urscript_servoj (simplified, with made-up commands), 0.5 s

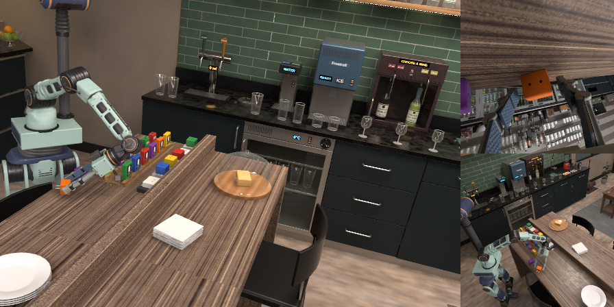R joints -10 59 14 69 -49 98 -33, 543 -27 37, -29 -76 -58, 93 -36 1, 74. Torso joints 452. Base. Camera 2030 -442 842, -73 57 -39, 57 81 12
servoj([-0.1668, 1.0357, 0.2442, 1.2053, -0.8591, 1.7030, -0.5756])
rq_move(118)
set_torso([0.452])
set_base([0.000, 0.000, 0.0000])

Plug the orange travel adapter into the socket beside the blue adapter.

servoj([-0.1701, 1.0353, 0.2423, 1.2093, -0.8640, 1.7008, -0.5748])
rq_move(215)
set_base([0.000, 0.000, 0.0002])
